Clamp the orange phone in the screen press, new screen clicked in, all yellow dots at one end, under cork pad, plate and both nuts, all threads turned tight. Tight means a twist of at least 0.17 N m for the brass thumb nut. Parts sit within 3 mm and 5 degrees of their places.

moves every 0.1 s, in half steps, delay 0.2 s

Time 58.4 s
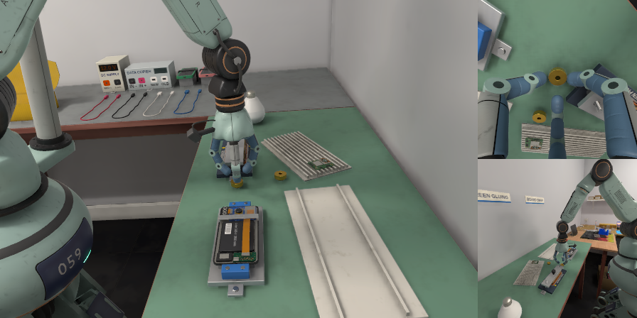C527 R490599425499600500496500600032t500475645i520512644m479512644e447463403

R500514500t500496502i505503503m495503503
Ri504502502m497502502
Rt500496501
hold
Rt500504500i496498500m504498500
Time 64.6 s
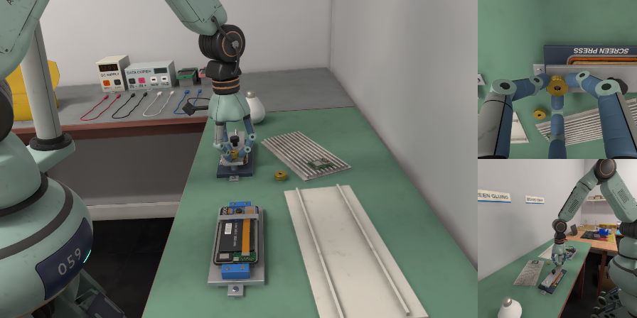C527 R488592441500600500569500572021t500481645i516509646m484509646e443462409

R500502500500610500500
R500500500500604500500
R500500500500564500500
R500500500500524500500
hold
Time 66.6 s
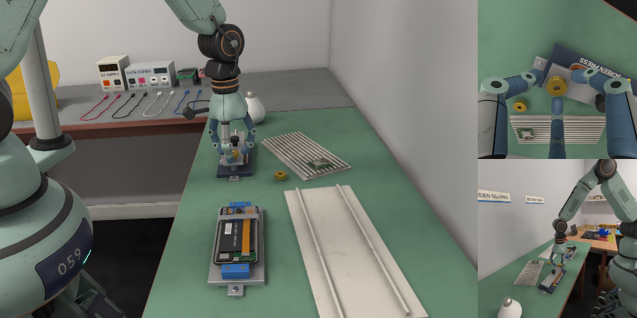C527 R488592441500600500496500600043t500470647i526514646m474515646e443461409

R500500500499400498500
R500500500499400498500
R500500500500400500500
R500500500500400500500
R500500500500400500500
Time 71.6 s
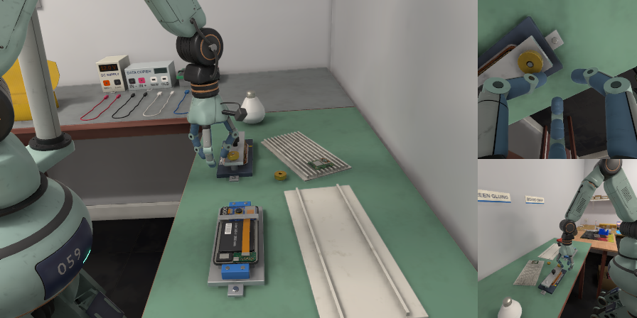C527 R478592441500600500409500458040t500475645i526514646m474515646e439459409

R533500493t500495501
R533500480
R531502484t500497501
R524502498
R512502505t500501500
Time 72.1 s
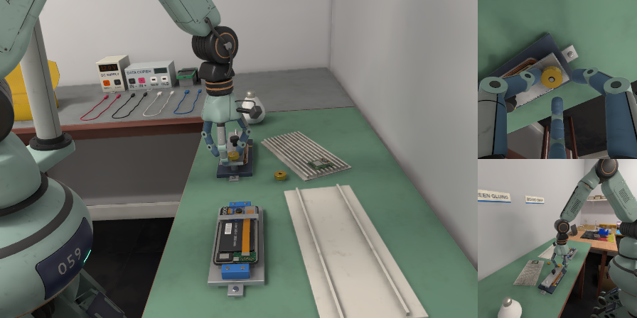C527 R486593440500600500410500457044t500469647i526514646m474515646e443461409

hold
Rt500502499
hold
Rt500506500i496498500m504498500
R501500502t500505500
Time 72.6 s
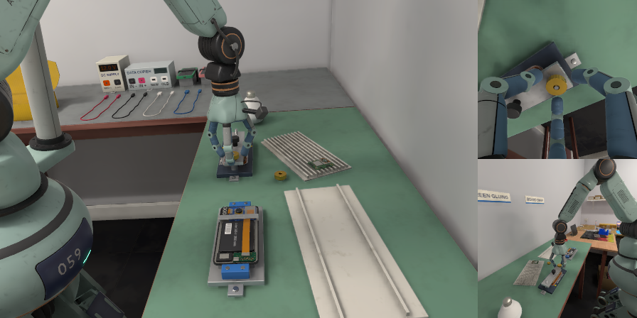C527 R488593441500600500410500457043t500470646i526514646m474515646e444462410

R501500502500502500500t500505500i496498500m504498500
R500500500500504500500t500505500i496498500m504498500
R500500500500506500500t500505500i496498500m504498500
R500500500500516500500t500505500i496498500m504498500
R500500500500532500500t500501500i496498500m504498500
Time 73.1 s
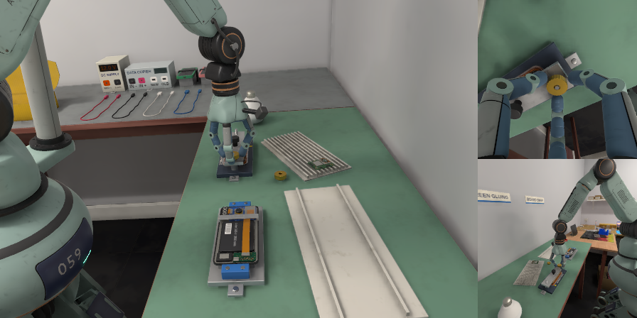C527 R488593441500600500408500460030t500478647i520511646m480512647e444462410

R500500500500564500500i496498500m504498500
R499500498500598500500t500499500i500501500m504497500
R499500498500612500500i500501500m504497500
R500500500500616500500t500504498i495499498m503498498
R500500500500616500500t500508497i492495496m506495496
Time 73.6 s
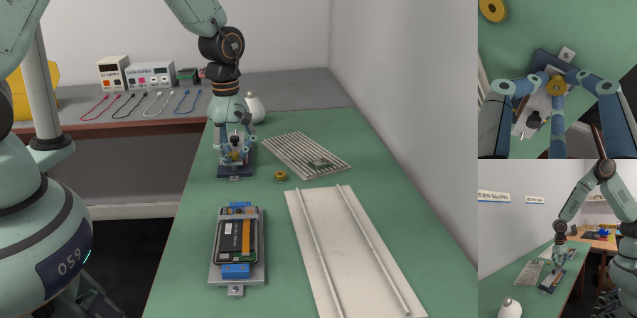C527 R488593441500600500404500527026t500477647i519510647m484510647e443462409

R502500499500616500500
R502500499500618500500i494497498
R499500498500616500500t500506498
R499500498500618500500m504492497
R499500498501618502500
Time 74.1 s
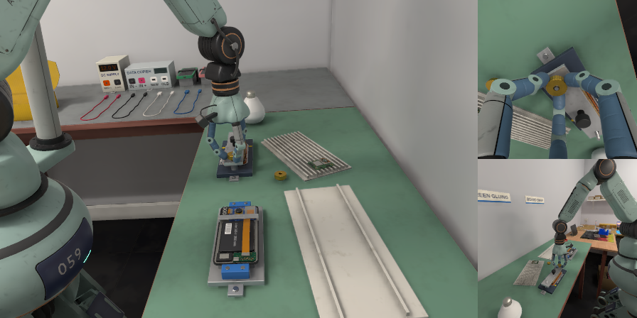C527 R488593441500600500480500598023t500479646i516510646m485512646e443462410

R499500498501618502500
R499500498500618500500
R499500498500618500500i493500498m503490497
R497498500500618500500i491502497m502489497
R499498498500618500500i491505498
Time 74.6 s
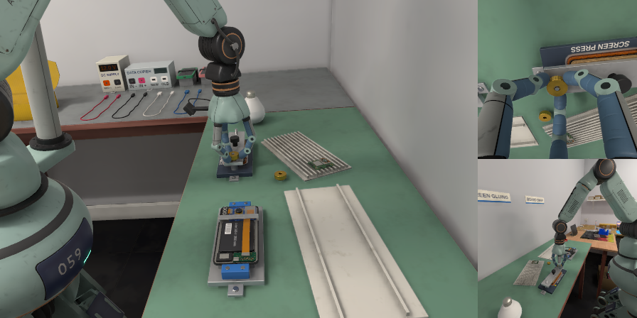C527 R488593441500600500578500563023t500480646i518505646m487515646e444462410

R500500497501618502500
R497500497501618502500
R497500497500618500500
R497500497500620500500
R495500497498618501500
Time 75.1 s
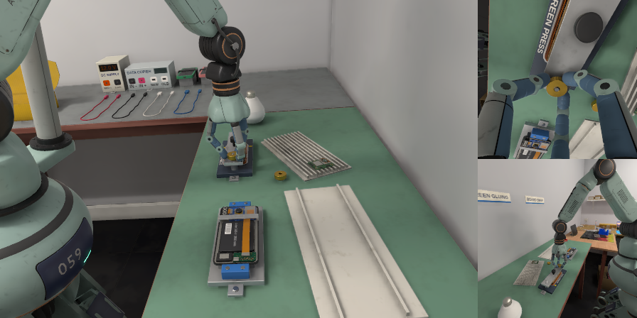C527 R488593441500600500591500459022t500480646i516507646m491517645e444462410

R495498497498618501500
R497500500500618500500
R494500500500618500500
R496498501500620500500
R496500501500620500500
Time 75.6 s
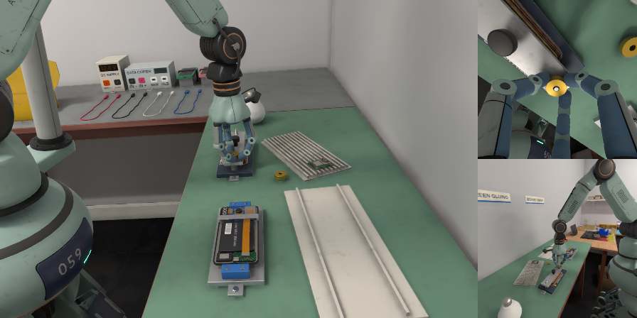C527 R488593441500600500506500400022t500480647i517508646m493517644e444462410

R497500503500612500500m493486500
R500500503500570500500
hold
R501500504500506500500
R500500503i493499497
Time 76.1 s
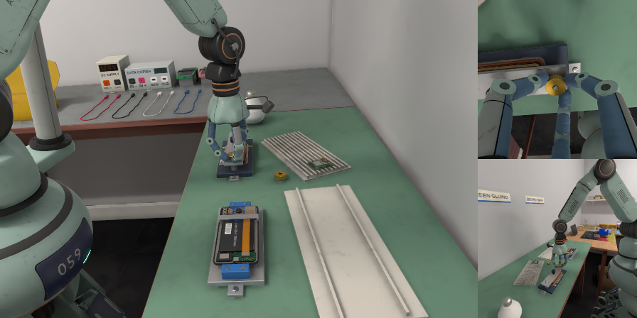C527 R488593440500600500436500423022t500479647i516510646m492515644e444462409

Rt500505498i494499498m498494500
R500500503500498500500t500502499i498500499m499497500
R500500503500488500500t500499500i501501500m499501500
R501500502500448500500t500497500i502502500m497501500
R501500502500408500500t500495500i503503500m495502500
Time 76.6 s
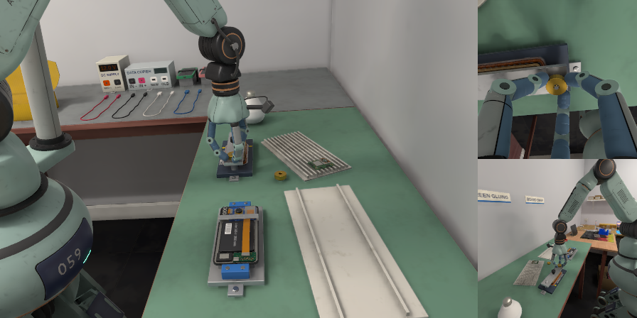C527 R488593441499600500439499421024t500478647i518510647m492516645e444462410

R501500502502390499500t500493500i506503500m489502501
R500500500502388499500t500496500i507503500m487499502
R500500500500386500500t500499500i504501500m490497502
R500500500500386500500
R500500500500386500500m498498500
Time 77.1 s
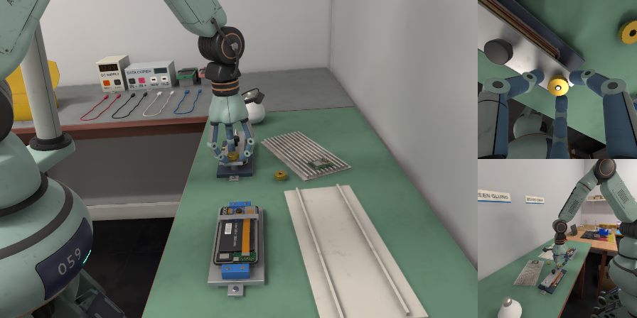C527 R488593441500600500531500405039t500472647i524514647m479516646e444462410

R500500500500386500500
R500500500500386500500
R500500500500388500500
R500500500500388500500
R500500500500386500500
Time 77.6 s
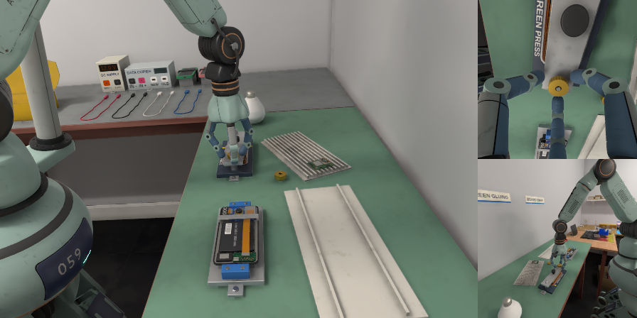C527 R488593441500600500598500481039t500473647i524514647m477514646e443462410

R500500500500386500500
R500500500500386500500
R500500500500388500500
R500500500500386500500
R500500500500384500500
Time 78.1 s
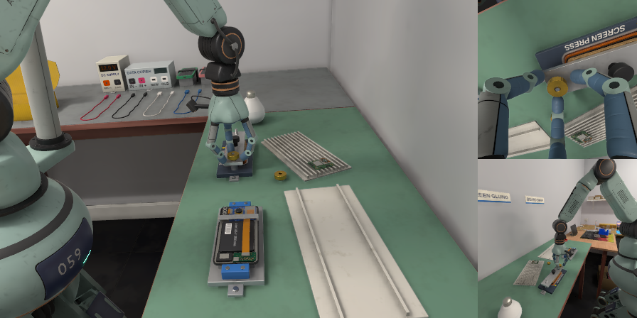C527 R488593441500600500564500577039t500473647i524514647m477514646e443462409

R500500500500394500500
R500500500500434500500
hold
hold
hold
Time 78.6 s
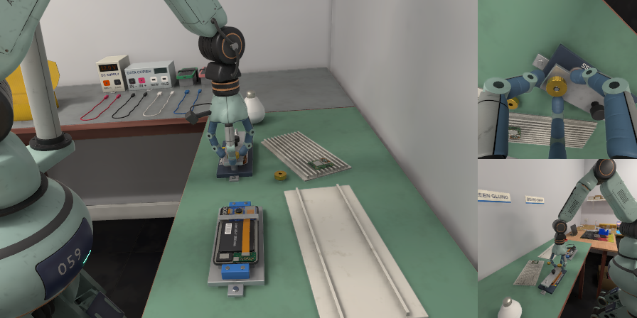C527 R488593441500600500497500600039t500473647i524514647m477514646e444462409

Rt500506500i495497500m503497501
hold
Rt500506500m504497500
Rt500506500i495497500m505497500
R500500500500502500500t500506500i495497500m505497500
R500500500500504500500t500501500m505497500
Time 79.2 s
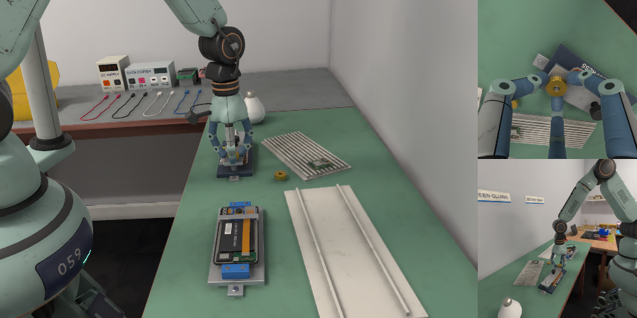C527 R488593441500600500497500600028t500479647i519511647m480511647e444462409

R500500500500512500500t500500499i495497500m500500499
R500502500500518500500t500510496i491495496m510494495
R500502500500520500500t500523488i476486484m526485483
R500500500500522500500t500534479i464480469m537478469
R500500500500522500500t500528483i468483475m533480475
